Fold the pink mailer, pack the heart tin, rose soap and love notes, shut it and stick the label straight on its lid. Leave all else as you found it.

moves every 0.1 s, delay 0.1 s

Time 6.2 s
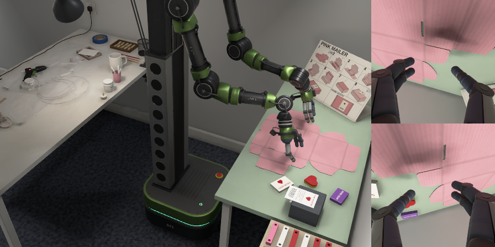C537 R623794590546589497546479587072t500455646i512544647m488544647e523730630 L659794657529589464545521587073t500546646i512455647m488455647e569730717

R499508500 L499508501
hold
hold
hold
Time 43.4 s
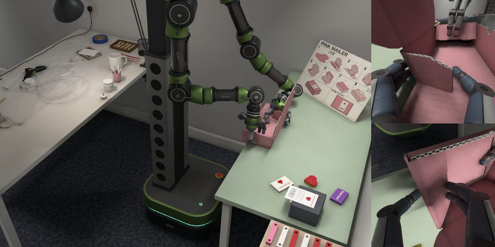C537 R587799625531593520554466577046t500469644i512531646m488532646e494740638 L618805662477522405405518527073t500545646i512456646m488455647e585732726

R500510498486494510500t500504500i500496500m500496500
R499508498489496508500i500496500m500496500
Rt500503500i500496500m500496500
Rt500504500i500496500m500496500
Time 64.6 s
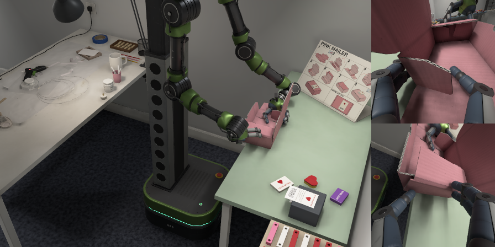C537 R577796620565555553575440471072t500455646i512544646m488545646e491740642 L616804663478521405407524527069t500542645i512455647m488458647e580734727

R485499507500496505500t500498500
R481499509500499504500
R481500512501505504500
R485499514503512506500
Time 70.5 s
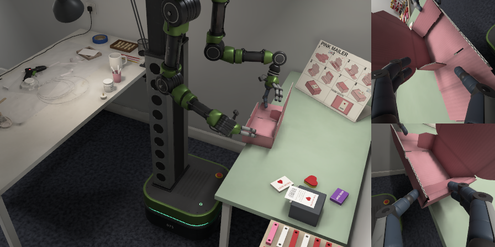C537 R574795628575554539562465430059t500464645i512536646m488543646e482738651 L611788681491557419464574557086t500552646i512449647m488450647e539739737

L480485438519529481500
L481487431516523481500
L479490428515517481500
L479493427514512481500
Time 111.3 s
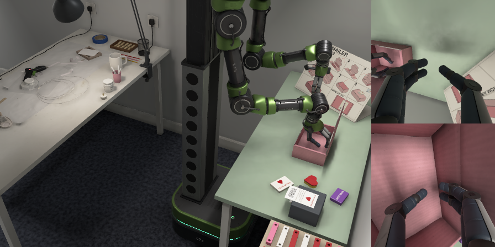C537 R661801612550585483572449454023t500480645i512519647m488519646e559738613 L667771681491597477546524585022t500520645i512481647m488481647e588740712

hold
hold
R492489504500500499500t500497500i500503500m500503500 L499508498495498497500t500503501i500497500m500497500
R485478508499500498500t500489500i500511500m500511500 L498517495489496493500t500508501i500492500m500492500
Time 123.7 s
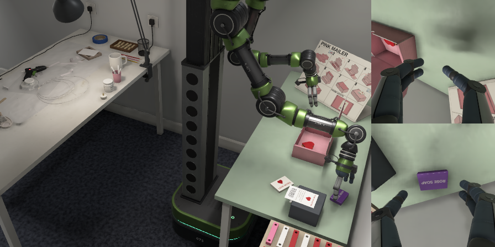C537 R658794536512599493566497575104t500439646i512560647m488560647e586725590 L665786676513585449543542580037t500528645i512474647m488473647e569737718

hold
R500506501t500505500i500496500m500496500
R501514501
R501519501t500505500i500496500m500496500
R500520501t500505500i500495500m500496500
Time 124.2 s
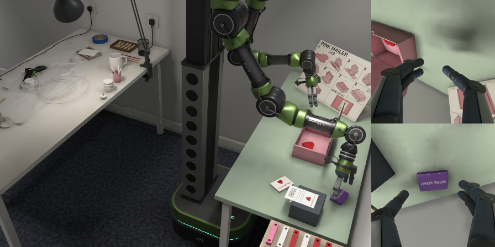C537 R658796536512599493566497575098t500442645i512557647m488558647e587725590 L665786676513585449543542580037t500528645i512474647m488473647e569737718

R500519501t500505500m500496500
R499518500t500505500i500495500m500496500
R499512500t500505500i500495500m500496500
Rt500505500i500495500m500496500
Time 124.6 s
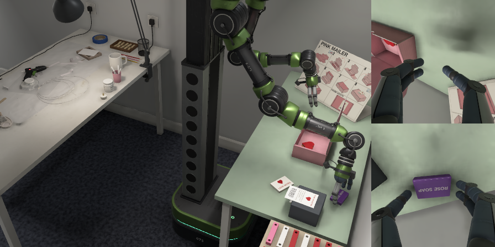C537 R659803536512599493566497575088t500448645i512552647m488553647e589723589 L665786676513585449543542580037t500528645i512474647m488473647e569737718

Rt500505500i500495500m500496500
Rt500505500i500495500m500496500
Rt500505500i500495500m500496500
Rt500505500i500495500m500495500
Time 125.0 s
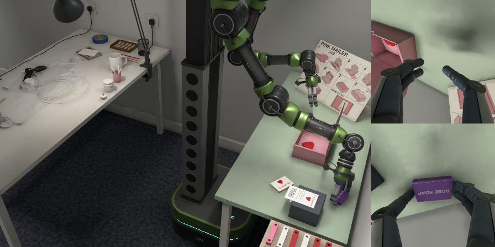C537 R659805536512599493566497575076t500454645i512546647m488549647e589723589 L665786676513585449543542580037t500528645i512474647m488473647e569737718

Rt500499500i500500499m500495500
Rt500499500i500501500m500495500
Rt500504500i500498500m500499500
Rt500509500i500495501m500498500
Rt500512499i500492500m500495500
Rt500510499m500494500
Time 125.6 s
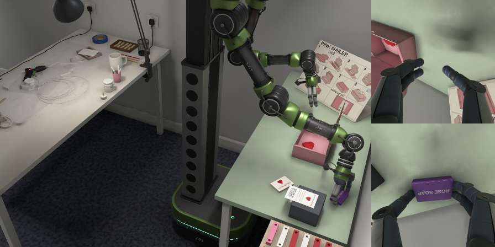C537 R659805536512599493566497575072t500456646i512545647m488545647e589723589 L665786676513585449543542580037t500528645i512474647m488473647e569737718

Ri500491500m500492500
hold
R499496501
R499490501
R496481505499496499500
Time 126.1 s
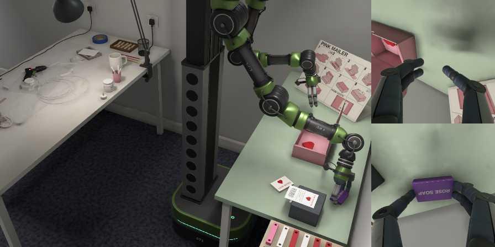C537 R659805536512599493566497575071t500457645i512545647m488545647e589723589 L665786676513585449543542580037t500528645i512474647m488473647e569737718

R491469512497491497500
R485456520497485499500
R482442525500481504500
R480434526505476508500
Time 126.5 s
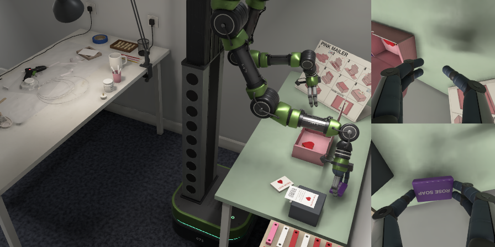C537 R656794540515599492557498582071t500457645i512545647m488545647e581729594 L665786676513585449543542580037t500528645i512474647m488473647e569737718

R477432525510471509500
R472438526511469506500
R465447529508471501500
R461458538504476496500
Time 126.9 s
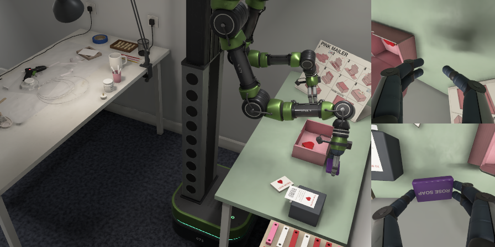C537 R648772549507600505529493596071t500457645i512545647m488545647e573733598 L666786676513585449543542580037t500528645i512474647m488473647e569737718

R460469548500482493500
R469483560498489493500
R481499571497497494500
R496516576497505494500
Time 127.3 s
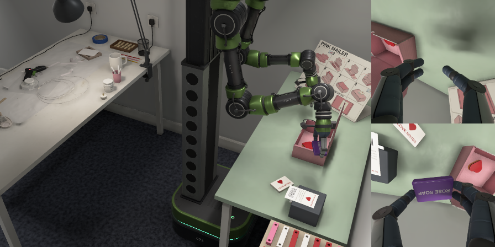C537 R636762566513599507509492599071t500457645i512545647m488545647e557738606 L665786676513585449543542580037t500528645i512474647m488473647e569737718

R510529575496512494500
R522537571494517493500
R530539568492519491500
R538535566492519488500
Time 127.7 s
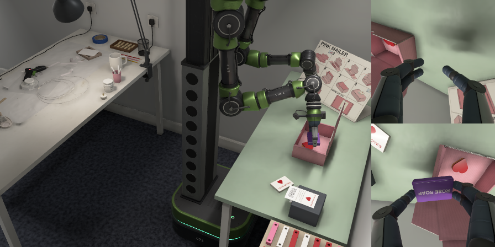C537 R640772591521598498522497598071t500457645i512545647m488545647e549740612 L665786676513585449543542580037t500528645i512474647m488473647e569737718

R543529563493518485500
R544520557495516484500
R540511548497514486500
R530504534499510490500
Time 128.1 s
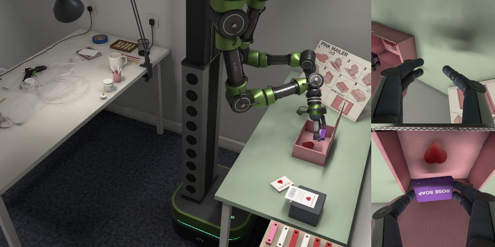C537 R655782611534592484541501591071t500457645i512545647m488545647e558738616 L666786676513585449543542580037t500528645i512474647m488473647e569737718

R517500518501505494500
hold
hold
R499499499
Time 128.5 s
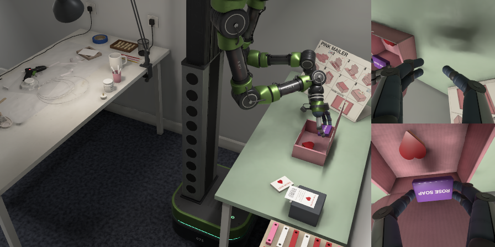C537 R662782618539590481547498588071t500457645i512545647m488545647e565736620 L666786676513585449543542580037t500528645i512474647m488473647e569737718

hold
R499501500
R499510500502500504500
R500520500504500508500
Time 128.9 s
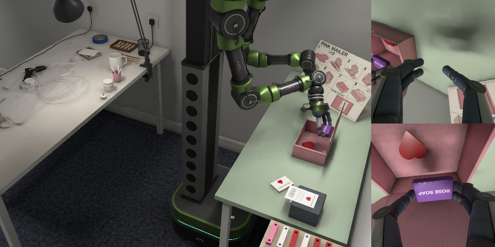C537 R661782617540590482547497588071t500457645i512545647m488545647e565736620 L665786676513585449543542580037t500528645i512474647m488473647e569737718

R500528500507500512500
R500531500508500514500
R500532499508500515500
R500532499507500514500
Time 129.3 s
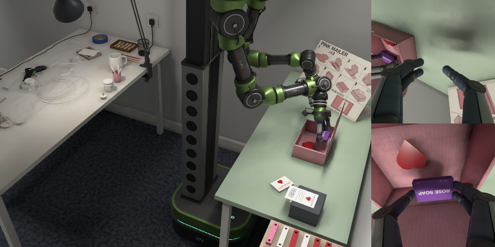C537 R662792618527596489548497588071t500457645i512545647m488545647e570735620 L666786676513585449543542580037t500528645i512474647m488473647e569737718

R500530499506500511500
R500527500505500507500
R499517500503500504500
hold
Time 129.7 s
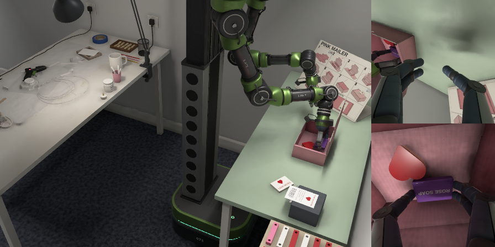C537 R662803618514599495548497588071t500457645i512545647m488545647e578732620 L666786676513585449543542580037t500528645i512474647m488473647e569737718

hold
R499500500
hold
hold
R499498500t500505500i500496500m500496500
